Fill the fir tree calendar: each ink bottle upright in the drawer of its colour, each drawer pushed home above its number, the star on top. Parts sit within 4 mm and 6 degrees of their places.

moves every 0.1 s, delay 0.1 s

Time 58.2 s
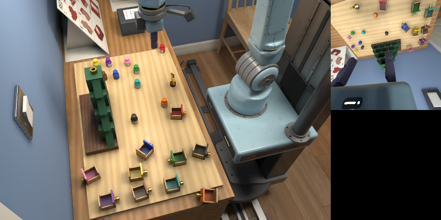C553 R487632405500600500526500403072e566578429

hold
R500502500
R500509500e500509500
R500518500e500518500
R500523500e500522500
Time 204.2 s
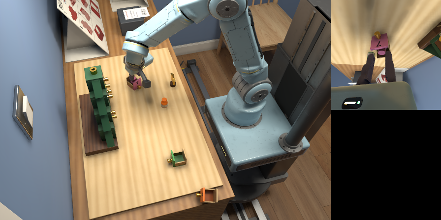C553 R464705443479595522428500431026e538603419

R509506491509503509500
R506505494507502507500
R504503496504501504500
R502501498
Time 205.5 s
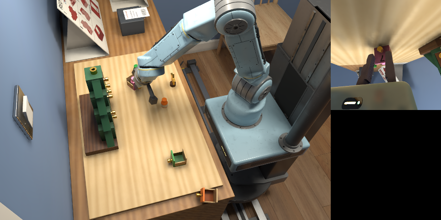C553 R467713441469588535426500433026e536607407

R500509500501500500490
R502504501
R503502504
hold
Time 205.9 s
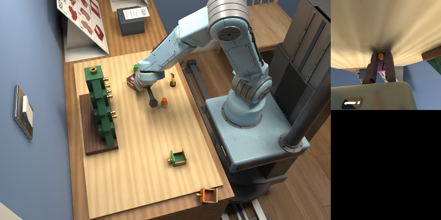C553 R468716441469588535426500433016e534608405

R501500501
R501500500500500500484
hold
hold
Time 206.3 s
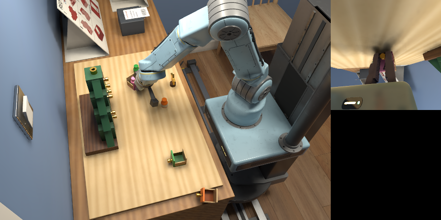C553 R468716442469588535426500433012e534608405

hold
R500499500
R500494499500498500500
R500488496500495500500
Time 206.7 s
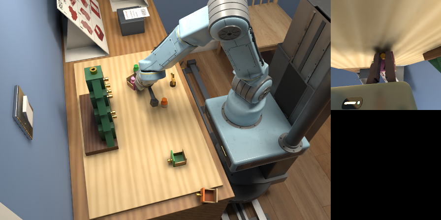C553 R468715441468588535426500432011e535607406

R501484487499489500500
R502484478500484500500
R503488472500482500500
R503492467500481500500
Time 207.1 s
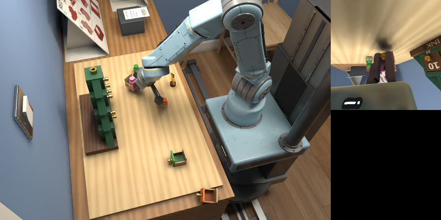C553 R469709433462588527442500418011e543603411

R503495466500481500500
R504497465500481500500
R504499465500481500500
R504500465500480500500
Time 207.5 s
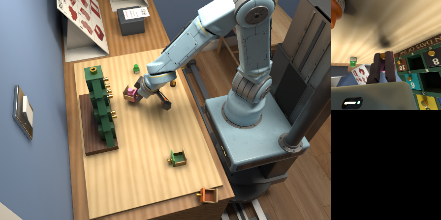C553 R471707417456588516468500405011e548601412

R502500466499480500500
R502500466499481500500
R500500465500481500500
R498500465500481500500
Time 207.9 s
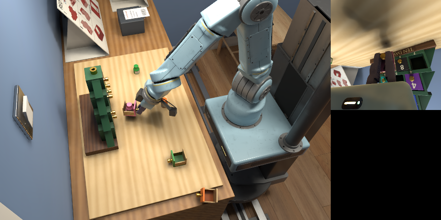C553 R471707402453588502497500400011e549601413

R494499469500482500500
R491499475500485500500
R490500484500490500500
R490500492499495500500
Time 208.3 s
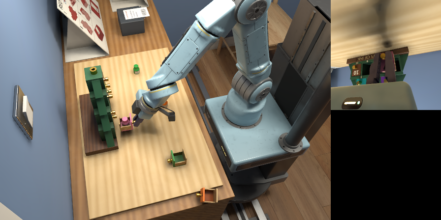C553 R468707391454588492519500402011e544602415

hold
R498500500500499500500
hold
hold
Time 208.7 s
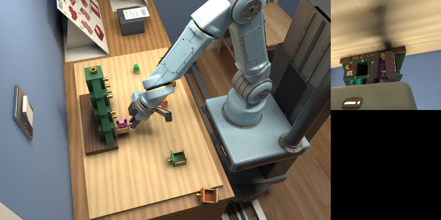C553 R466707391454588490521500402011e543602416

R500500500
R500499499
R498499498
R497499498
R495500499
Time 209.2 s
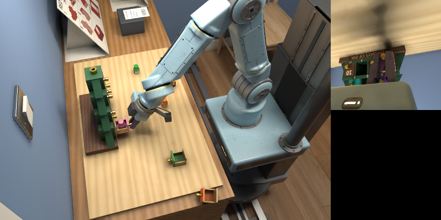C553 R466707390454588490521500402011e542602416

R494500499
R494500499
R495499498
R495499498
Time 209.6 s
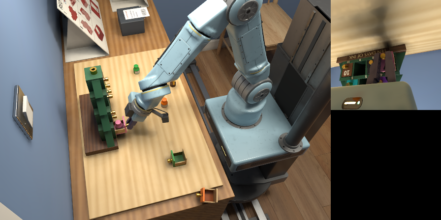C553 R463707389454588490521500402011e540603416

R494500498
R494500498
R495500499
R495500499
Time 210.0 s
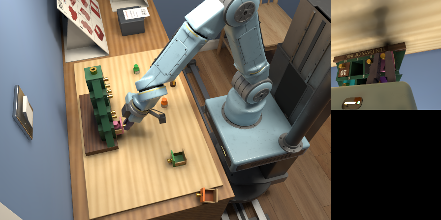C553 R461707389454588490521500402011e539604415

R494500499
R494500499
R495500499
R495500498
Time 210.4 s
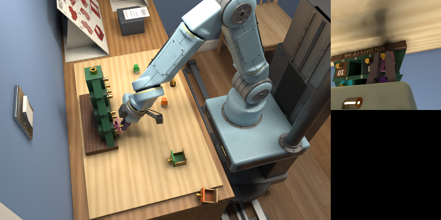C553 R458707388454588490521500402011e537604415

R494500498
R494500498
R495500498
R495500499
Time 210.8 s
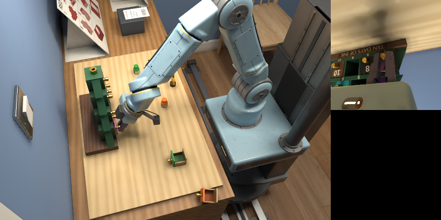C553 R456707387454588490521500402011e535605415

R496499499
R497499499
R498500500
R498500500
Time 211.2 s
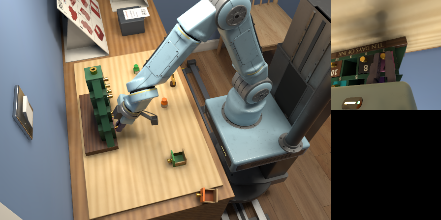C553 R455707387454588490521500402011e534606415

R499500500
hold
hold
R499500500500500500510
hold
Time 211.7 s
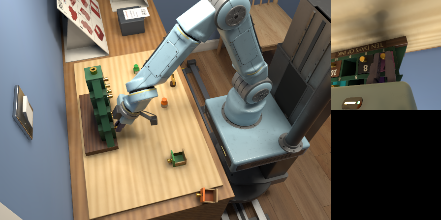C553 R454707387454588490521500402015e534606415

hold
hold
R501500499
R503500499
R508500500500499500500
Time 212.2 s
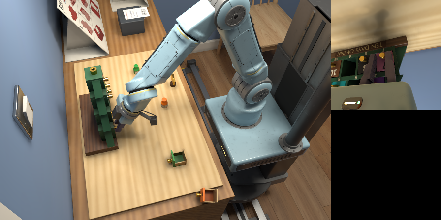C553 R454707387454588490521500402021e534606414

R514498503
R523495501501495499500
R533492496502489496500
R537491489503485494532
